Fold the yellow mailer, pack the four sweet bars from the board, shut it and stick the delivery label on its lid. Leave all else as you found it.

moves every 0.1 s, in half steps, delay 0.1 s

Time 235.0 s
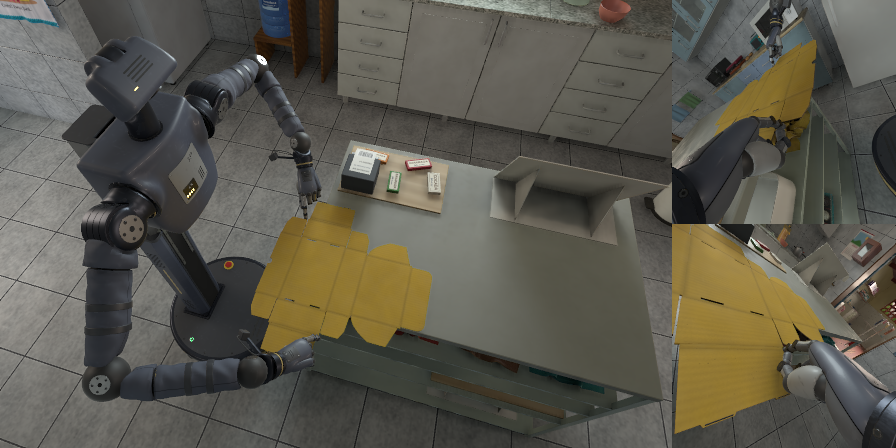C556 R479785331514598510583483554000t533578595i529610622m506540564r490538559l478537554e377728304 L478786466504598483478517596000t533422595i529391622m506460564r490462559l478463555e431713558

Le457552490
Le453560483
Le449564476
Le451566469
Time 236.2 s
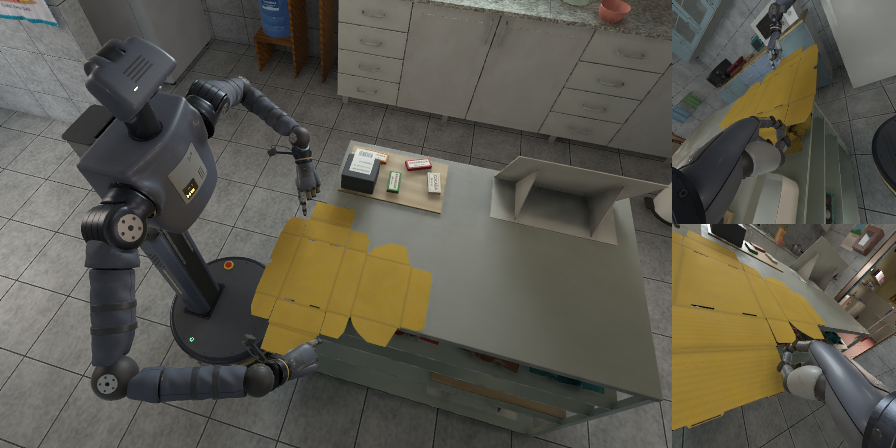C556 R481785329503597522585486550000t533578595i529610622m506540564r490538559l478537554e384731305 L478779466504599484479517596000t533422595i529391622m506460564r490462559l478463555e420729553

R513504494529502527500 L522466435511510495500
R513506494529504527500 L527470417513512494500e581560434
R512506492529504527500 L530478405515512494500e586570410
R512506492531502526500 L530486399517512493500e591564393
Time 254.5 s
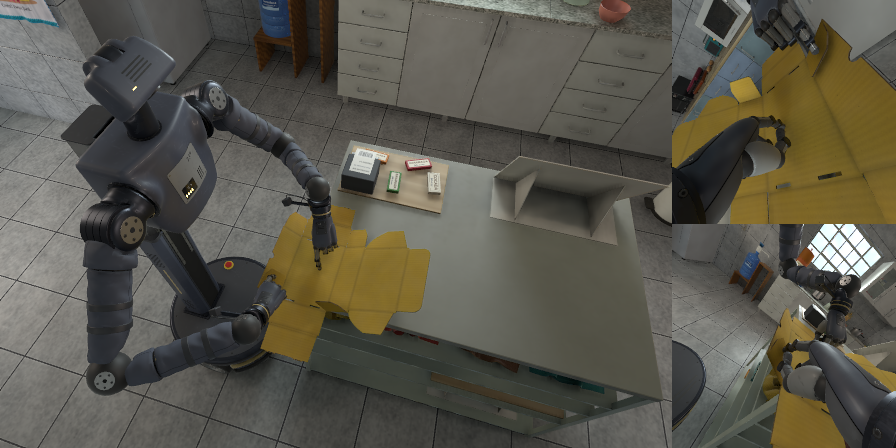C556 R455778372509596527528472592000t533578595i529610622m506540564r490538559l478537554e375735308 L495779414518598506502494600000t533422595i529390621m506460564r490462559l478463555e458751505

hold
R508494491506510498500i500499500
R511488482510518497500
R513486473513524494500
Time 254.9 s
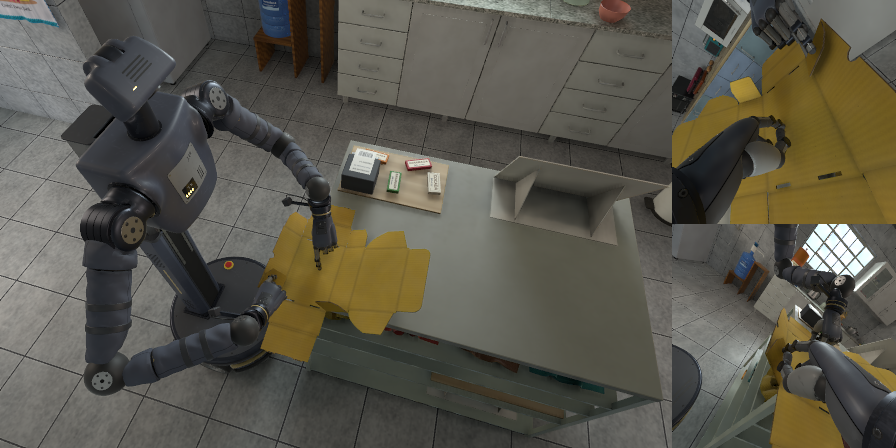C556 R456776371512595530534468589000t533578595i529609622m506540564r490538559l478537554e372734307 L495779415518598506502494600000t533422595i529390621m506460564r490462559l478463555e458751505

R513486467517528493500
R506490465519528492500
R500492466516524491500i500501500
R494482479509516495500e462474492
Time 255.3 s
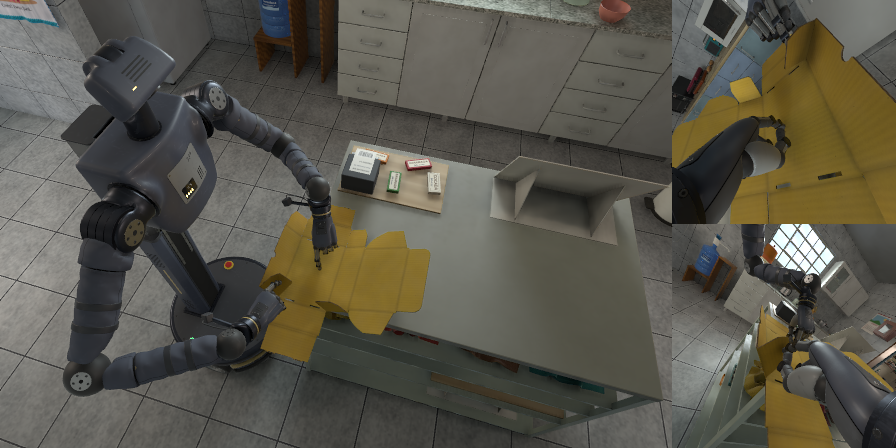C556 R457774365523590537547456577000t533578595i529609622m506540564r490538559l478537554e364731307 L495779414518598506502494600000t533422595i529390621m506460564r490462559l478463555e458751505

R486468494504508499500i499501500e475462485
R480456504e477452480 Li502516504
R477454507e479450479
R485470505
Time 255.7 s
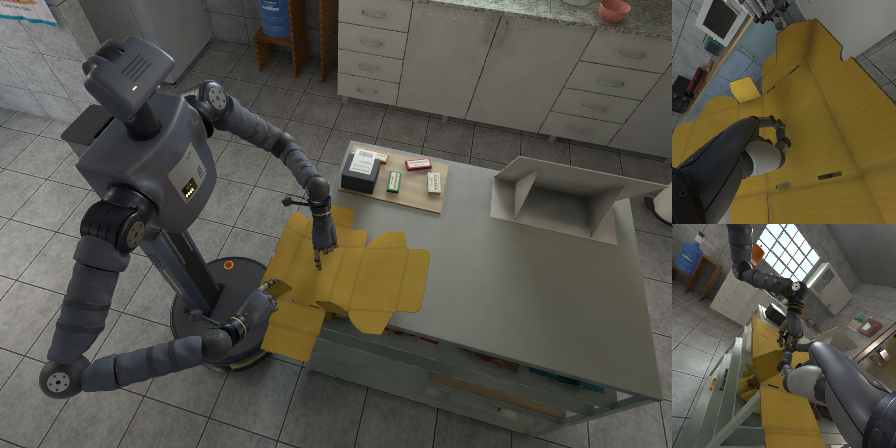C556 R452764364526589538550453573000t533578595i529610622m506540564r490538559l478537554e356720303 L495779415518598506502494600000t533422595i529390621m506460564r490462559l478463555e458750505

Li501516504
hold
hold
hold
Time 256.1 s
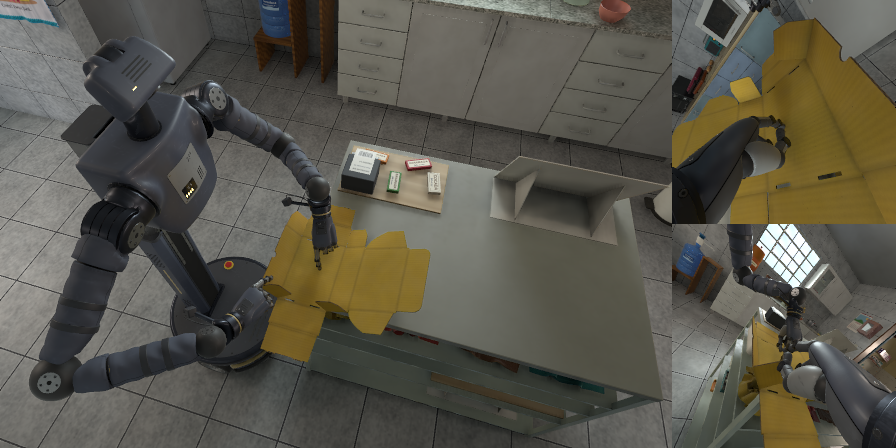C556 R451763364526589538550453573000t533578595i528610622m506540564r490538559l478537554e356719302 L495779415518598506502494600000t533422595i529390621m506460564r490462559l478463555e458751505

R501504498502500499500
R489506484508504498500
R475512472512508498500
R469528467516510497500
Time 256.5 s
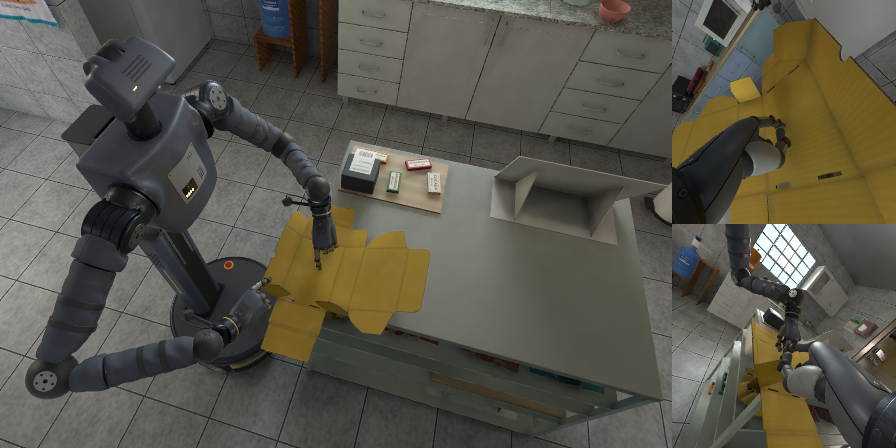C556 R448764361529586542552449569000t533578595i528610622m506540564r490538559l478537554e350718304 L495779415517598506503494600000t533422595i529390621m506460564r490462559l478463555e458751505

R469546465520514496500
R471568465524520497500e441560568
R473586464528522496500e453572579
R475594466529524493500e465576586
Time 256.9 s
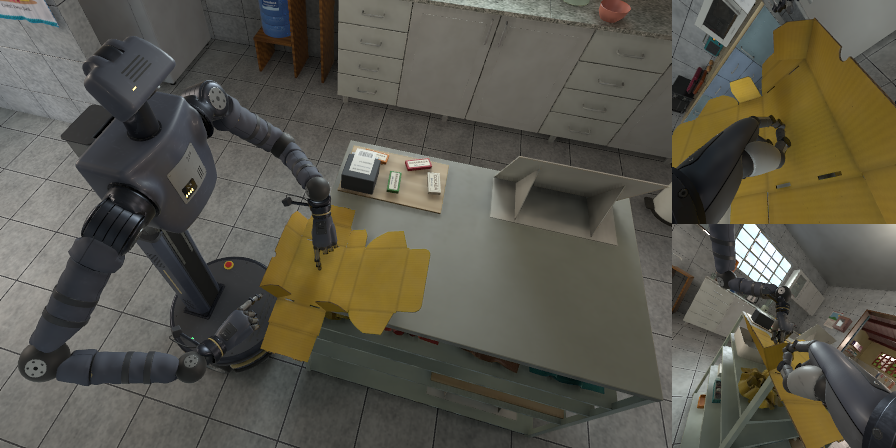C556 R441777354538576552558436551000t533578595i528610622m506540564r490538559l478537554e338731318 L495779415518598506502494600000t533422595i529390621m506460564r490462559l478463555e458751505

R478596467527528494500
R481590470526528496500 Li501516505
R486578473524524495500
R494560479519520494500e515552564
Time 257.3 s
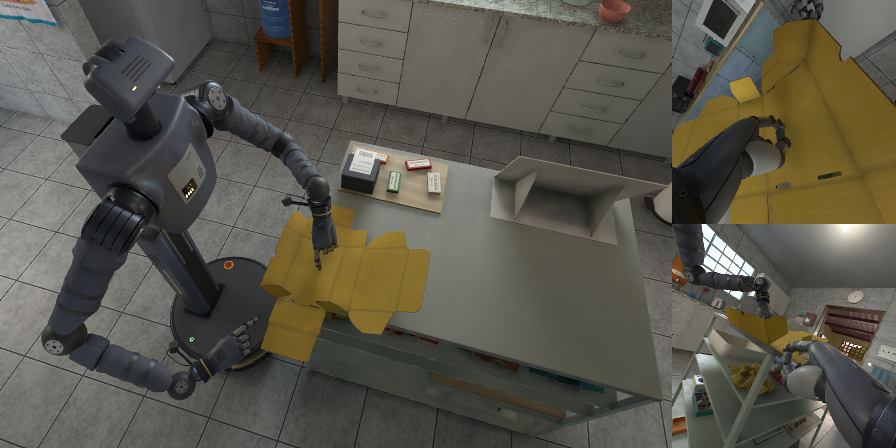C556 R437794348551564557562426527000t533578595i528610622m506540564r490538559l478537554e335743332 L495779415518598506502494600000t533422595i529390621m506460564r490462559l478463555e458751505

R506542484513514494500e521542548
R527524486508508493500e535532521
R549512483505502488500e551530504 Li502515504
R554504486502500487500e554526499 Li501517504
